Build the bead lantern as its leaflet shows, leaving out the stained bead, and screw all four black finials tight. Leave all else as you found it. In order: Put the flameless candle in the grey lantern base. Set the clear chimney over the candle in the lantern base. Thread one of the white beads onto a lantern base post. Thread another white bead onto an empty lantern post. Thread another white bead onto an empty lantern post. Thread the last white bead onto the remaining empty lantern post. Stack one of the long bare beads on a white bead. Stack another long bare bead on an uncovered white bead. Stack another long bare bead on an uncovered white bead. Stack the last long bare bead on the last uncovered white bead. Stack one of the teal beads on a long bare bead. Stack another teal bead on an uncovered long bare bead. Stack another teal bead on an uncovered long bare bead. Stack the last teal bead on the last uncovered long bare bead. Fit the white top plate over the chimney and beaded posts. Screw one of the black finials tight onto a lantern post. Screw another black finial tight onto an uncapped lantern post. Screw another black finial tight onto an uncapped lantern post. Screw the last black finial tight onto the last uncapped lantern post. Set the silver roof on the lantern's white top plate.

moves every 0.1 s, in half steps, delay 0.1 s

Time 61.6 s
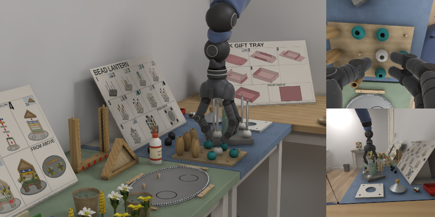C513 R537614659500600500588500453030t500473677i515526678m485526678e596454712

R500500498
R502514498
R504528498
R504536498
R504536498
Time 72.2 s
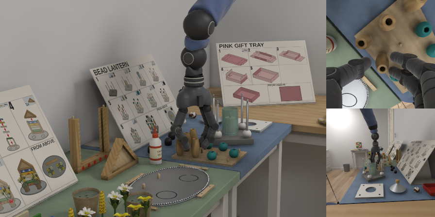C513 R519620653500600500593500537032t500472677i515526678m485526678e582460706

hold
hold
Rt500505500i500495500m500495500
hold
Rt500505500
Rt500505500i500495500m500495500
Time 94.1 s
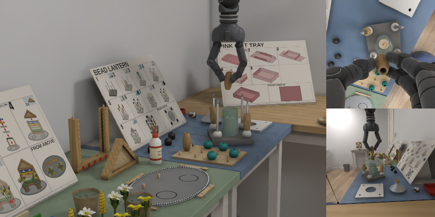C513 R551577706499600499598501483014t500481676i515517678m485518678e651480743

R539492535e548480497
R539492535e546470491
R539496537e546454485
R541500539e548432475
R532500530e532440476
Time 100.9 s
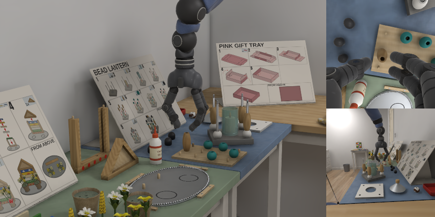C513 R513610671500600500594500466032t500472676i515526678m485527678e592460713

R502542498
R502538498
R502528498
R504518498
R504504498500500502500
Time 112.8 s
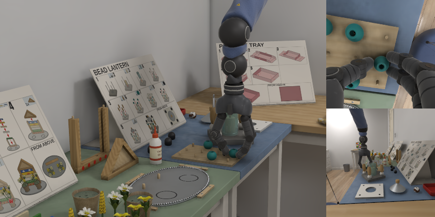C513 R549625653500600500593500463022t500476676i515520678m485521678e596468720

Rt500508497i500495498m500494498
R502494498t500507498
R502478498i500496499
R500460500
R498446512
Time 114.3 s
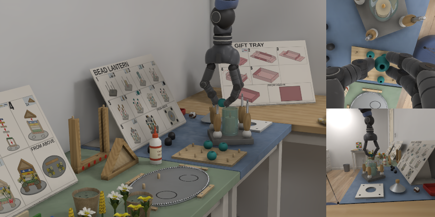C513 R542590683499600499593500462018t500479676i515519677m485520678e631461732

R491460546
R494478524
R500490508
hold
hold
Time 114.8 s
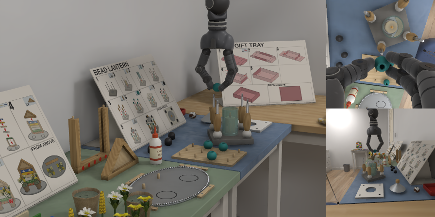C513 R540581694500600500593500462018t500479676i515518677m485520678e636459732

R502514498500500498500
R500528498500500496500
R500532500500500496500
R502526498
R504522498
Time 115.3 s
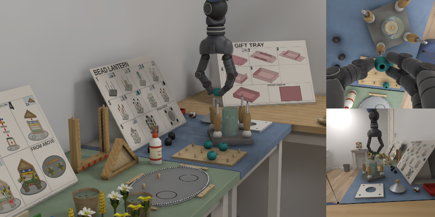C513 R540586694502600500593498462018t500479676i515518677m485520678e633459732

R504522498
R502522498
R502524498
R502530498
R502534498
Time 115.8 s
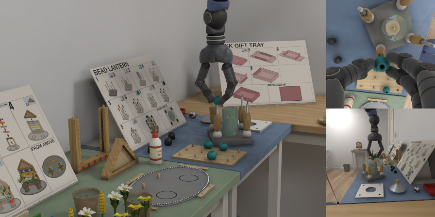C513 R540593694502600500593498462018t500479676i515518677m485520678e630462733

R502532498
R502522498
R502510498
hold
hold
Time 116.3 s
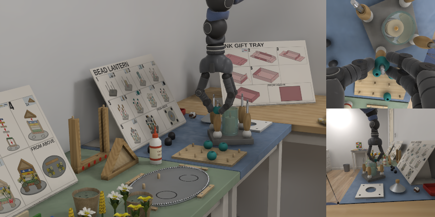C513 R540601694502600500593498462018t500479676i515518677m485520678e628465733

Rt500508497i500495498m500493497
Rt500503499i500498499m500498499
Rt500499500i500501500m500501500
Rt500498500i500502500m500502500
Rt500496500i500503500m500503500
Rt500496500i500504500m500504500
hold
Rt500499500i500503500
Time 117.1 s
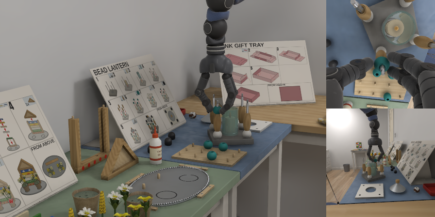C513 R540601694502600500593498462026t500475676i515522677m485524678e628465733

R502492496
R502470498t500499500i500502500
R502446496500500502500
R502438490500500504500
R500450478
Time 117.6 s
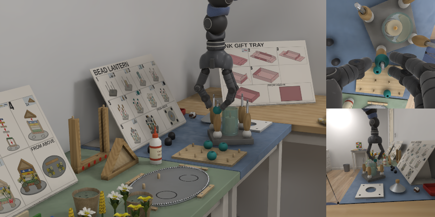C513 R540596694501600500593499462030t500473676i515525678m485526678e631463733

R491486452
R485522424
R483544408e422500473
R485546404500498500500e418504471
R485548404
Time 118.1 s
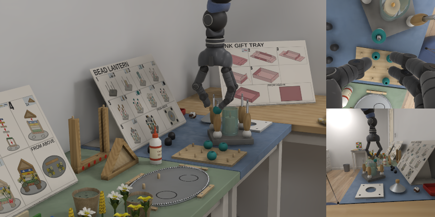C513 R536596677501600500593499462031t500473676i515525678m485526678e616458726

R487550404
R485552404
R485552408
R487544424
R491534444
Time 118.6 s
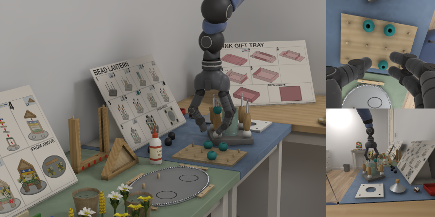C513 R532609655501600501593500463031t500473676i515525678m485526678e596458715

R498518470
hold
hold
hold
R500514498
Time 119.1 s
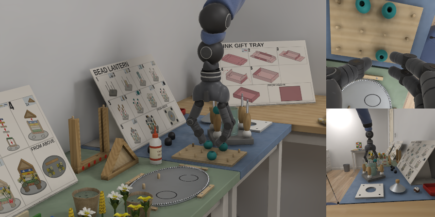C513 R531614648500600500593500463031t500473676i515525678m485526678e589460711

R502530498
R504540498
R502536498
R502530498
R502522498e492526508
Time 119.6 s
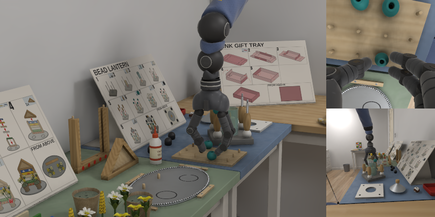C513 R531623648500600500593500463031t500473676i515525678m485526678e584465710

R504512498
hold
hold
hold
Rt500503500i500497500m500496500
Rt500504500i500496500m500495500
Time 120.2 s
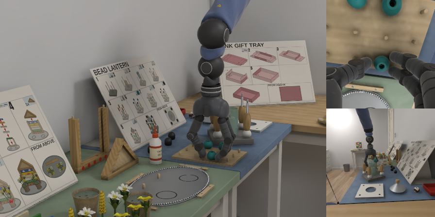C513 R531625648500600500593500463031t500473676i515525678m485526678e583467711

Rt500504500m500495500
Rt500504500i500496500m500495500
Rt500504500i500496500m500495500
Rt500499501m500499500
Rt500502499i500499500m500498499
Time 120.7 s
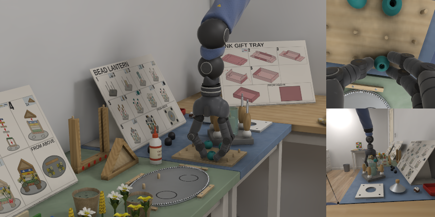C513 R531625648500600500593500463022t500477677i515521678m485521679e583467711

Rt500507498i500497499m500495498
Rt500511496i500494498m500492497
Rt500509497i500495498m500493498
R502494498i500494498m500492498
R502478498
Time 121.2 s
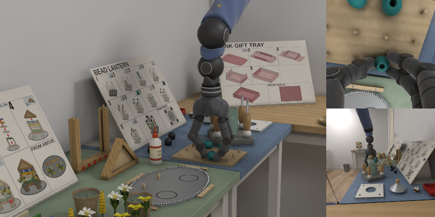C513 R531625648500600500593500463019t500478676i515520678m485520678e583467711

R502458500
R506440508
R512428518
R521422538500498500500t500509497i500494498m500492497
R529424558t500510497i500493498m500491497
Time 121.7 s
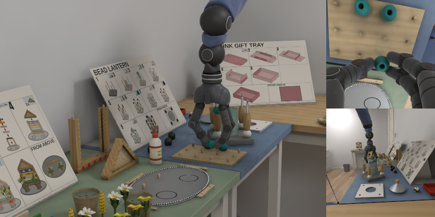C513 R532614650500600500593500463019t500478676i515520678m485520678e591461713

R535432570t500511496i500492498m500490497
R539440577e601506555
R541446581
R539452583
R539458581
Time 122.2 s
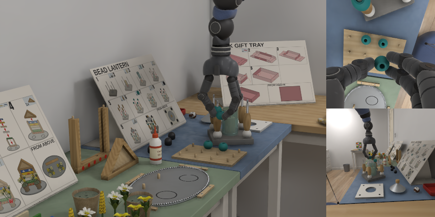C513 R541597669499600499593500464019t500478676i515519678m485519678e619459727

R539462581
R537466575
R535470572
R535472570
R533476568
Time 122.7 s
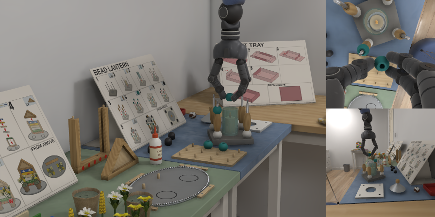C513 R551588690499600498593500464019t500478676i515519678m485519678e643466737

R533478566e554502507
R535478570e554454485
R541474581e558428471
R541478579502498500500e556450479
R535488568e546482493
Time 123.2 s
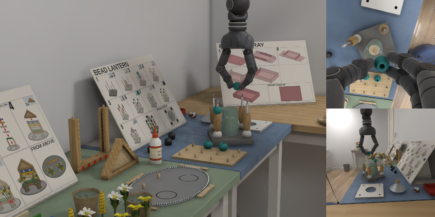C513 R559582709500600499593500464019t500478676i515519678m485519678e660461737

R523496546502500500500e526500500
R510498520
hold
hold
hold
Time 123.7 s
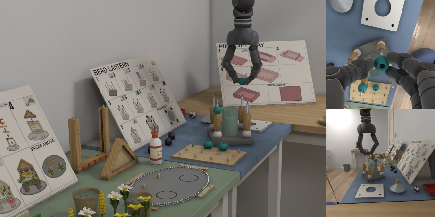C513 R564581720500600499593500464019t500478676i515519678m485519678e667459735

hold
R502514500500500498500
R500528500500500494500
R500532500
R500528498
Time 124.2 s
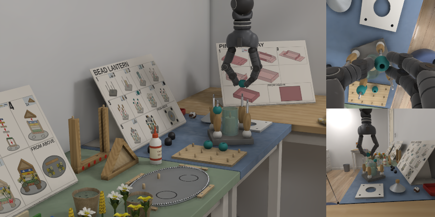C513 R564584720502600500593498464019t500478676i515519678m485519678e664460736

R502522496
R504520496
R504522498
R502524498
R502530498
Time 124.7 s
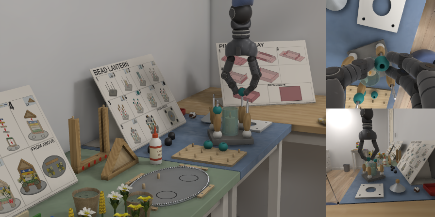C513 R564592720503600500593497464019t500478676i515519678m485519678e662464738

R502534498
R502532498
R502522498
R502512496
hold
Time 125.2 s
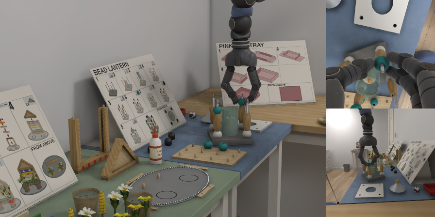C513 R564600720503600500593497464018t500478676i515519678m485520678e660469740

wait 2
Rt500508497i500494498m500493497
Rt500503499i500498499m500497499
Rt500499500i500501500m500501500
Rt500498500i500502500m500502500
Rt500497500i500504500m500504500
Rt500496500i500504500m500504500
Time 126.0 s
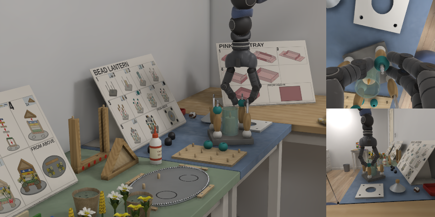C513 R564601720503600500593497464022t500476676i515521678m485521678e659470740

Ri500504500m500504500
Rm500503500
R502492498
R502472498
R502448498500500504500
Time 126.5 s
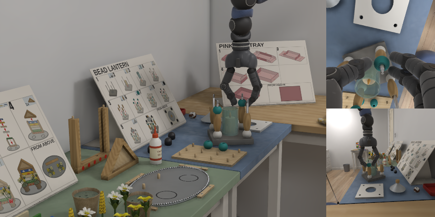C513 R564600720503600500593497464030t500473676i515525678m485526678e660469740

R500436494500502504500
R498436486500506504500
R485450460500522502500
R471466432500536500500e464500501
R463482415500546498500e442504501
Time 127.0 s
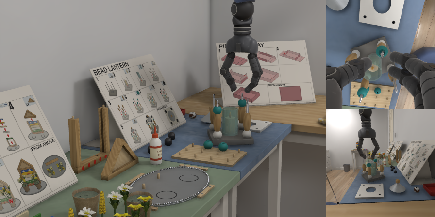C513 R563587716499600500591501458031t500473676i515525678m485526679e663463738

R461488411500550500500e436502497
R465498412500548500500e434486487
R467502414498546500500e428456469
R467514412498548500500e417436453
R465526412498548502500e411450453
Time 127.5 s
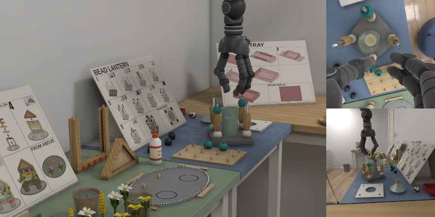C513 R553585694501600501565500424031t500473676i515525678m485526679e645457733

R467544418498544502500
R471558430498540502500
R479572446498532502500
R483584458498524502500
R490582472498514502500
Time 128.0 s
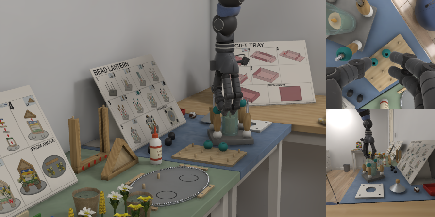C513 R544599674501600501532501405031t500473676i515525678m485526679e620452723

R496568486498508504500
R502544494
hold
hold
hold
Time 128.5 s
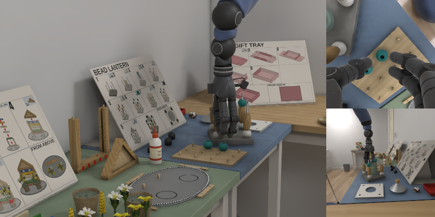C513 R543614670500600500525500403031t500473676i515525678m485526679e610459723

hold
R502516498
R504532498
R502540498
R502536498500500500500
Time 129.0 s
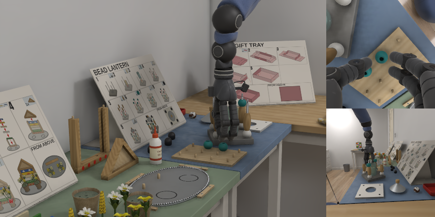C513 R543619670500600500525500403031t500473676i515525678m485526678e606463723

R502530498
R502522498
R502510498
hold
hold
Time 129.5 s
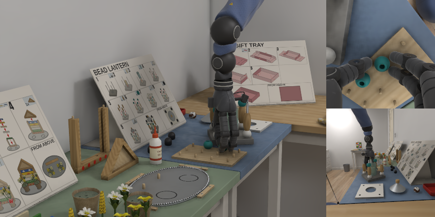C513 R543626670500600500525500403031t500473676i515525678m485526679e603465723

hold
Rt500504500i500496500m500495499
Rt500505500i500495500m500494499
Rm500494500
Rt500505500i500495500m500495500
Rt500499500i500495500m500501500
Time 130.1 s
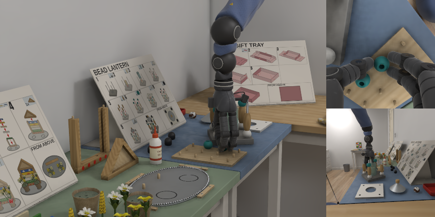C513 R543626670500600500525500403023t500477677i515521678m485522678e603465723

Rt500499500i500495500
Rt500504499i500499499m500496499
Rt500510497i500497498m500493498
R500494498t500509497
R502480498t500506498
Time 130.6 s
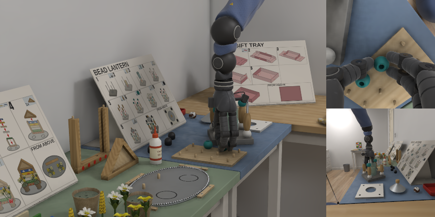C513 R543625670500600500525500403020t500477677i515519678m485521678e603465724

R502462498t500507498i500496499m500493498
R504442500t500508497i500495498
R508428504m500492498
R516418514t500509497i500494498
R524414526t500510496m500491497
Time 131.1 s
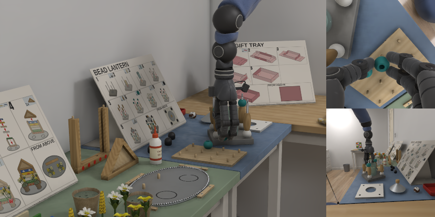C513 R543615671499600500525500403019t500478676i515519677m485521678e611460724

R530420532t500511496i500493498m500490497
R537428535e584504531
R539436539e584514533
R541444541e578512525
R541448541
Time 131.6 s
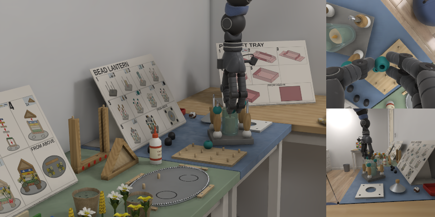C513 R552594681499600499525500403019t500479676i515519677m485521678e638458733

R541452541
R543456541e566476497
R543464541e558454481
R539470537e552464483
R528480528e540490495
